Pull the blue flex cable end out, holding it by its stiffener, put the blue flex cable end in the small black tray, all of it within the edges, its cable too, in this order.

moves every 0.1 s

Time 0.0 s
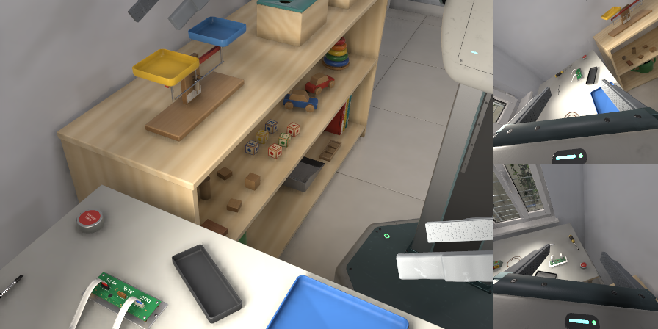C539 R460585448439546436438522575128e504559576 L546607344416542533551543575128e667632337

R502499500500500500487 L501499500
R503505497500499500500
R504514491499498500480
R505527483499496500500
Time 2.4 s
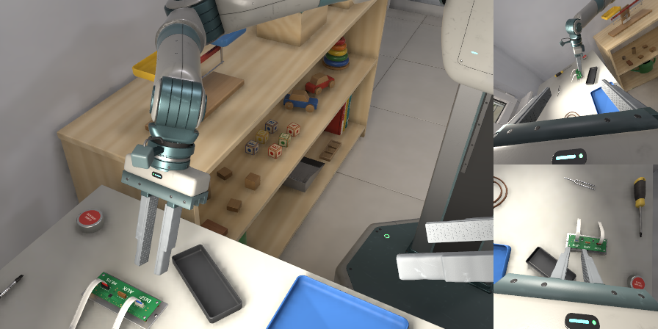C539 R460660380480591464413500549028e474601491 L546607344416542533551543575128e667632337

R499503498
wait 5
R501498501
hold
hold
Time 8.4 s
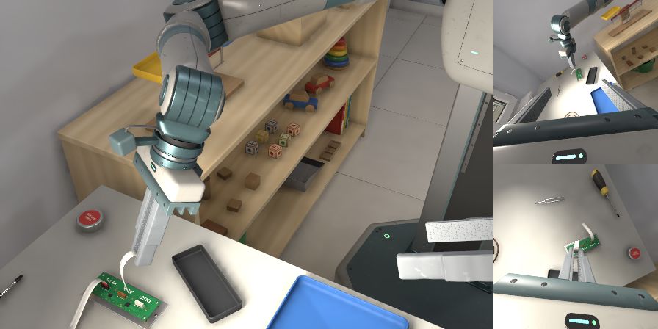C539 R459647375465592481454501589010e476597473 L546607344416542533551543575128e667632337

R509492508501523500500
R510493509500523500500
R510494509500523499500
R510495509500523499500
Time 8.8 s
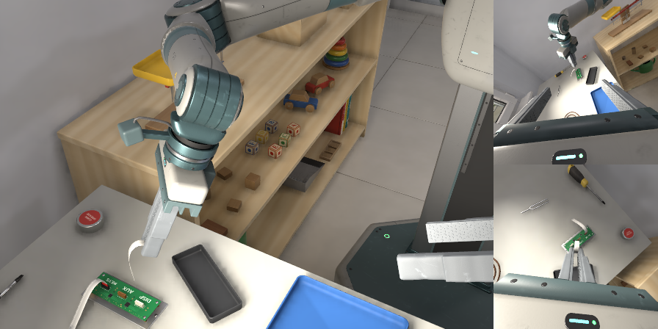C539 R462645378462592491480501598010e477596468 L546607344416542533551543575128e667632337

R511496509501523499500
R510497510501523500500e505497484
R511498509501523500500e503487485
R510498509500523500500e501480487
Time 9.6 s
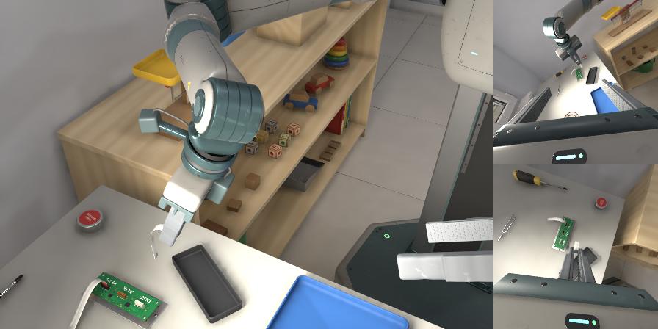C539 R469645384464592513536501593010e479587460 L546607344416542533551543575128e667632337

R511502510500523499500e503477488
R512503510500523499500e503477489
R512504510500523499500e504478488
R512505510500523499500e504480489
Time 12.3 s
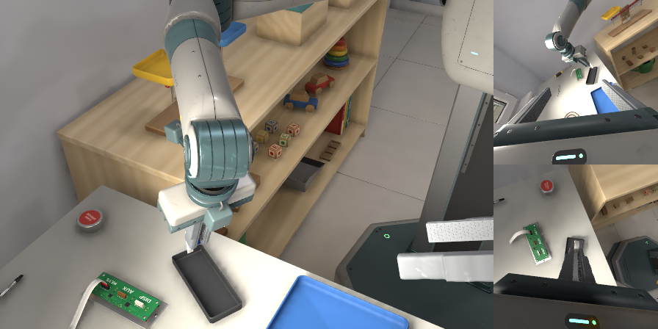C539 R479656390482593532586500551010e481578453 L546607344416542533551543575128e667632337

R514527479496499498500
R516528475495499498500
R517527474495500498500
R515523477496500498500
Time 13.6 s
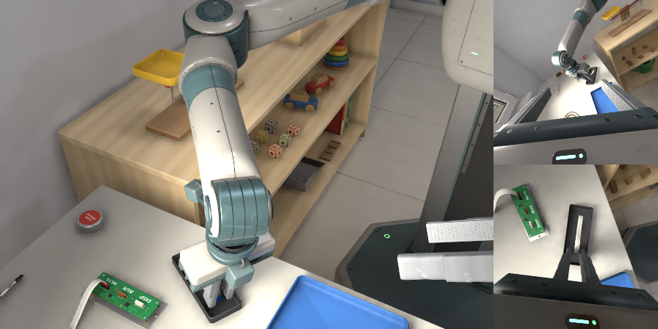C539 R487672376486596524586500551021e487588443 L546607344416542533551543575128e667632337

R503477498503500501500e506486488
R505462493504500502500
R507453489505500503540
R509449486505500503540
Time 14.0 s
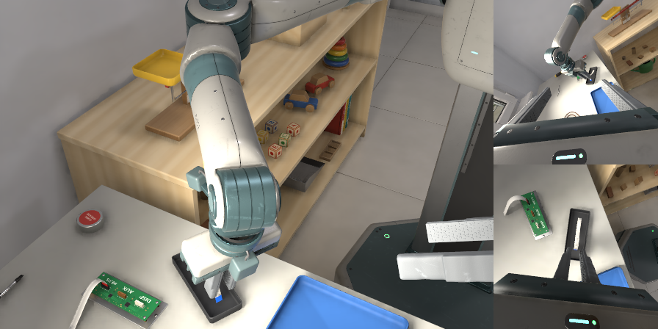C539 R488662374484595528586500551033e489582439 L546607344416542533551543575128e667632337

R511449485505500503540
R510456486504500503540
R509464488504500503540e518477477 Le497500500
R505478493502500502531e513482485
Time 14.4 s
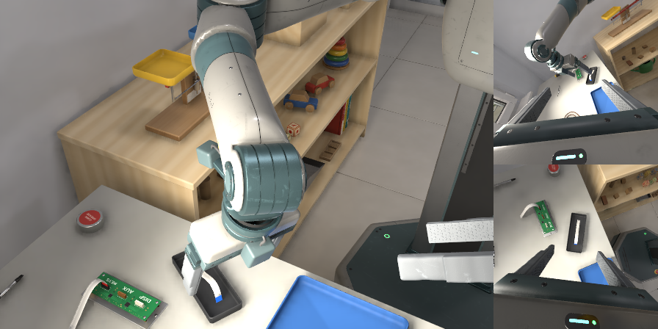C539 R492646369481593532586500551106e495574431 L546607344416542533551543575128e667632337

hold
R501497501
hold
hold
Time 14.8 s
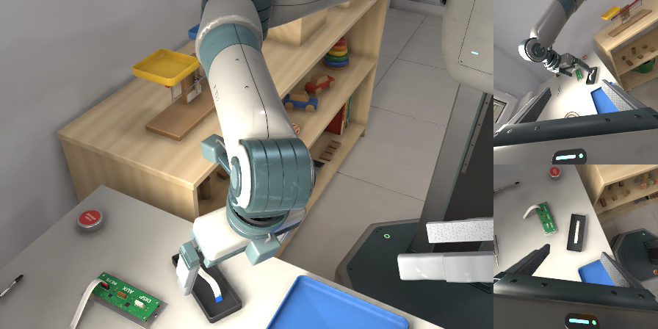C539 R492644368480592533586500551128e496571430 L546607344416542533551543575128e667632337

hold
hold
R500499501
hold
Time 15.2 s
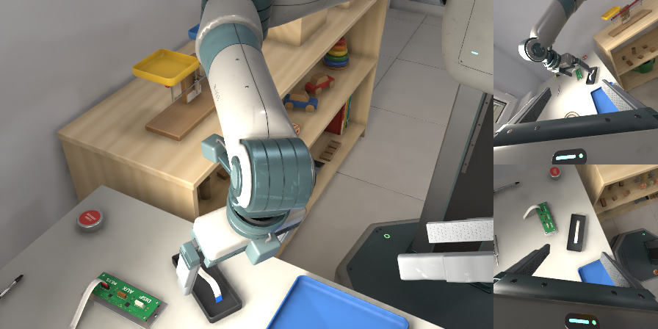C539 R492644368480592533586500551128e496571430 L546607344416542533551543575128e667632337

hold
hold
hold
hold
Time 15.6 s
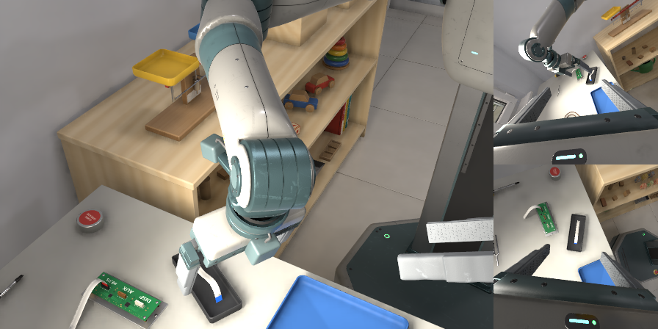C539 R492644368480592533586500551128e496571430 L546607344416542533551543575128e667632337

done
